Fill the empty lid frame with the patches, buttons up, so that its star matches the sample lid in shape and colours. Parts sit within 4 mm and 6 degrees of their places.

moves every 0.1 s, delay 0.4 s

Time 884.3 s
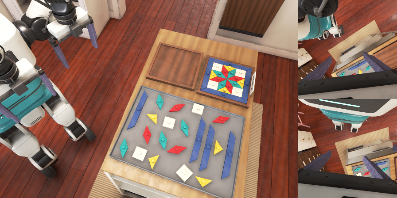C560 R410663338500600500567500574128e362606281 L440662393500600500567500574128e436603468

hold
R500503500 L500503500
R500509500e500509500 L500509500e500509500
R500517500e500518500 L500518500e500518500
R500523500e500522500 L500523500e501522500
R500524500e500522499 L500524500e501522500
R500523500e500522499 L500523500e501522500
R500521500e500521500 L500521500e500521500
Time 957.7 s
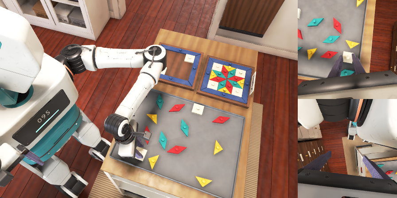C560 R408680281500600500556500583128e370634220 L497723318526597498494500400036e510659388

L499514500
L500511500
L500506500
hold
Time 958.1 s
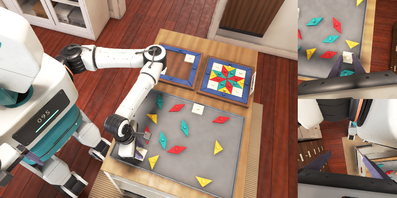C560 R408680281500600500556500583128e370634220 L497725318526597498494500400036e510659388

hold
L500500500500501500472
hold
hold
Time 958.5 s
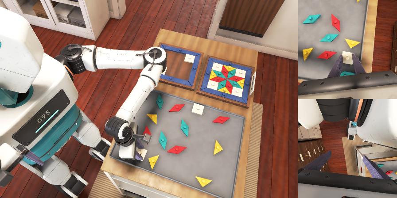C560 R408680281500600500556500583128e370634220 L497729318526597498493500400036e511662388

hold
hold
hold
hold
hold
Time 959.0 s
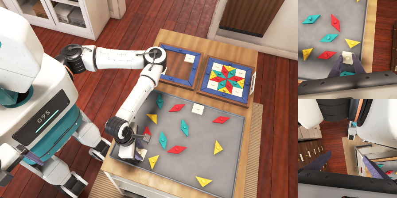C560 R408680281500600500556500583128e370634220 L497729318526597498493500400028e511662388

L500491500
L501482502
L505476510
L510473519
L517478531500499500500
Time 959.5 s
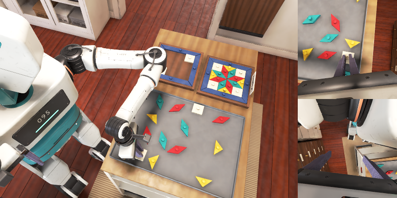C560 R408680281500600500556500583128e370634220 L497728318526597498493500400013e511662388

L522485541
L525490546501499500500
L525493547501499500500
L525494546501499500500
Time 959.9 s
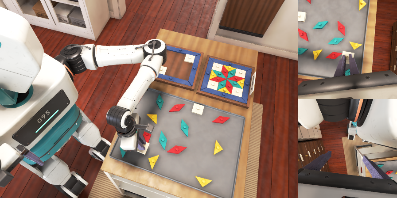C560 R408680281500600500556500583128e370634220 L500717324526597497493499400013e510657394

L525496546501498500500
L525497546
L525498546
L525498546500499500500
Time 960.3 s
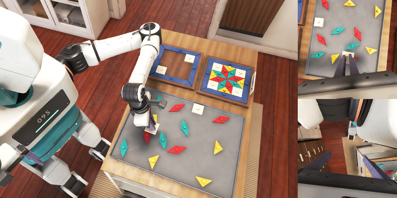C560 R408680281500600500556500583128e370634220 L511713345526597498494499400013e506658417

L524499546500498500500
L525500546
L525501547501499499500
L525501547
